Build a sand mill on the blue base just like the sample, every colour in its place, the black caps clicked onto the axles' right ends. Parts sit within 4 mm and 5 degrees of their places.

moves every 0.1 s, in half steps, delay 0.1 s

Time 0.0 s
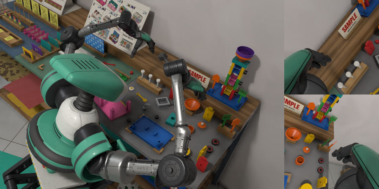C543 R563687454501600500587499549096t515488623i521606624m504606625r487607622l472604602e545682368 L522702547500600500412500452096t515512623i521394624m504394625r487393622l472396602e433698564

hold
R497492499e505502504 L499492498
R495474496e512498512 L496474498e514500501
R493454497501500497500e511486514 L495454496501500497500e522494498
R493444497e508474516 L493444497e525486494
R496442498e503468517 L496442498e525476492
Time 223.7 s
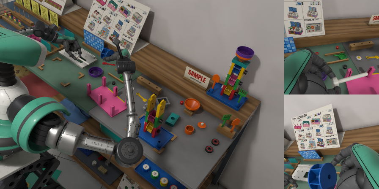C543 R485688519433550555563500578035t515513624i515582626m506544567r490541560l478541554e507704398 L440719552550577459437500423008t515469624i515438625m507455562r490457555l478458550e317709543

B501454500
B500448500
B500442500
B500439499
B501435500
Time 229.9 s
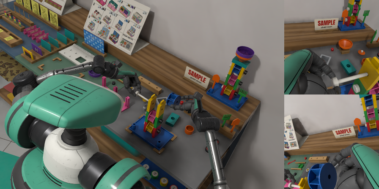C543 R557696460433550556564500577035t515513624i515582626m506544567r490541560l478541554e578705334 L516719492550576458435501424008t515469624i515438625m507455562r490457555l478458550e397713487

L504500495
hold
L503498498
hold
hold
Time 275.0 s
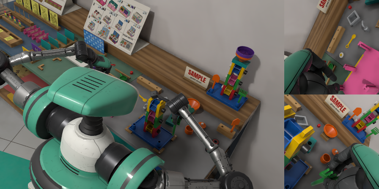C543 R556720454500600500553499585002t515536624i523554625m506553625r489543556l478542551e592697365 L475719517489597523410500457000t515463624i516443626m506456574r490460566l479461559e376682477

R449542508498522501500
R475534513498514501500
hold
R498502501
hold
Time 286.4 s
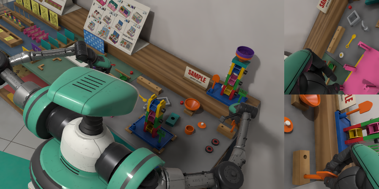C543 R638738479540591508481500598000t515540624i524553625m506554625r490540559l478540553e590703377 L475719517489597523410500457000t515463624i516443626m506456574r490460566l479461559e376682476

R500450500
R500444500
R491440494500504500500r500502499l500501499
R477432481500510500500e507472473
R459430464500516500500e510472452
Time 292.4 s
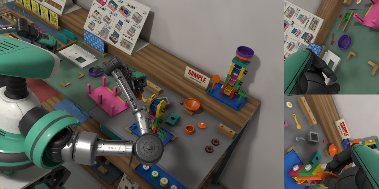C543 R516705475536591480549500587000t515539624i523553625m506554625r490543556l478542551e524688394 L405719553489597523410500456000t515463624i516443626m506456574r490460566l479461559e306681511

R499586526500522500500e501524509
R499564514500514500500
R500536507
hold
hold
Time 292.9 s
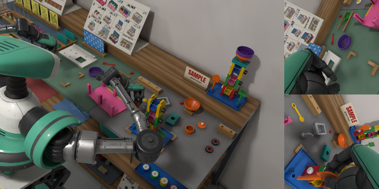C543 R516724480531591474564500577000t515539624i523553625m506554625r490543556l478542551e524694401 L405719553489597523410500456000t515463624i516443626m506456574r490460566l479461559e306681511

hold
R499502503
hold
R499504505
R500504507
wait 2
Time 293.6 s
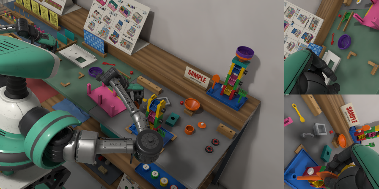C543 R516724480531591475563500577000t515539624i523553625m506554625r490543556l478542551e524694401 L405719553489597523410500456000t515463624i516443626m506456574r490460566l479461559e306681511

hold
R499504503
R501508502501500497500
R501512502
R501514502502500499500
R502514503503502498500
R501512502
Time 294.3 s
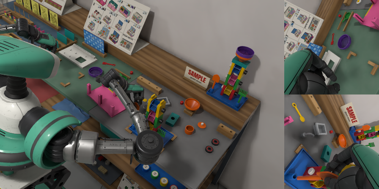C543 R516726480532591475563499577000t515539624i523553625m506554625r490543556l478542551e524695400 L405719553489597523410500456000t515463624i516443626m506456574r490460566l479461559e306681511

R501512502502500499500
R501512502502500499500
R502514503503500498500
R502514503
R501512502
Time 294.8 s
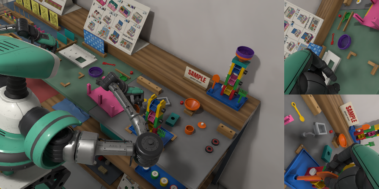C543 R517729480534591477564496577000t515539624i523553625m506554625r490543556l478542551e524696399 L405719553489597523410500456000t515463624i516443626m506456574r490460566l479461559e306681511

R499512503
R499514503
R500514504
R500512504
R499512503
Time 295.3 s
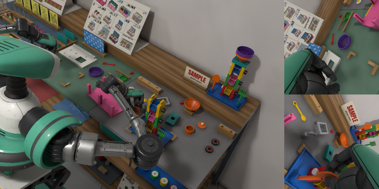C543 R517732480534591478564495577000t515539624i523553625m506554625r490543556l478542551e524698398 L405719553489597523410500456000t515463624i516443626m506456574r490460566l479461559e306681511

R499514503
R499514503
R500512504
R500512504
R499514503
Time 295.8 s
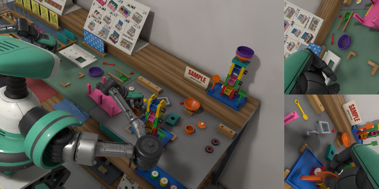C543 R517735480534591478564495577000t515539624i523553625m506554625r490543556l478542551e524699398 L405719553489597523410500456000t515463624i516443626m506456574r490460566l479461559e306681511

R499514503
R499514503
R499514503
R499514503
R500512504
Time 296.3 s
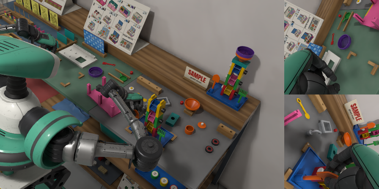C543 R517738480534591478564495577000t515539624i523553625m506554625r490543556l478542551e524700398 L405719553489597523410500456000t515463624i516443626m506456574r490460566l479461559e306681511

R502510503
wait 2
R499506503t503515495m500492496
hold
R500502504
hold
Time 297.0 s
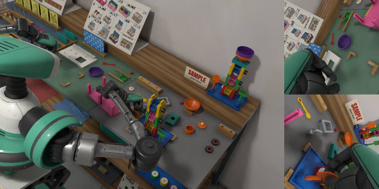C543 R517739480534591478564495577000t515539624i523553625m506553625r490543556l478542551e524700398 L405719553489597523410500456000t515463624i516443626m506456574r490460566l479461559e306681511

hold
hold
R499502503
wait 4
Rt501508498i499496499m499496498
Rt499500500i500499500m500499500
Rt500499500i500501500m500501500
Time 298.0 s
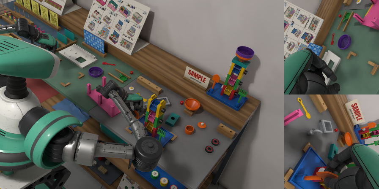C543 R517738480534591478564495577000t515539624i524553625m506554625r490543556l478542551e524700398 L405719553489597523410500456000t515463624i516443626m506456574r490460566l479461559e306681511

Rt500499500i500502500m500502500
Rt500499500i500502500m500502500
Rt500498500i500503500m500503500
Rt501494500i500506500m500506500r500500503l501499503
Rt501495500r500499504l500499503
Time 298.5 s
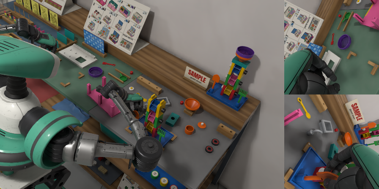C543 R517738480534591478564495577006t514536625i524557625m507557625r490543556l478542551e524700398 L405719553489597523410500456000t515463624i516443626m506456574r490460566l479461559e306681511

Ri500504500r500498507l501498506
Rl500499503
Rr499501503l500500503
Rr500500502l500500502
hold
Rr500499502
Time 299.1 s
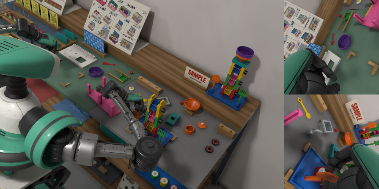C543 R517738480534591478564495577015t515531625i524562625m506562625r490541564l478540558e524700398 L405719553489597523410500456000t515463624i516443626m506456574r490460566l479461559e306681511

R499492503l501500501
R499472503
R500452504500498500500
R501442506499494503500l500499501
R506428510499482505500
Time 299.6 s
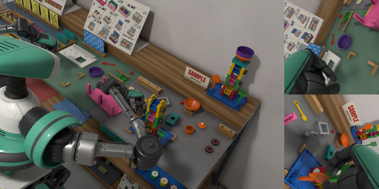C543 R517731480534592478563495578015t515531625i524562625m506562625r490541566l479540559e524699398 L405719553489597523410500456000t515463624i516443626m506456574r490460566l479461559e306681511

R512412516496464509500
R519406524495448515500
R524412528494440518500
R528420530495436519500e498476469
R529426532497436518500e498476485
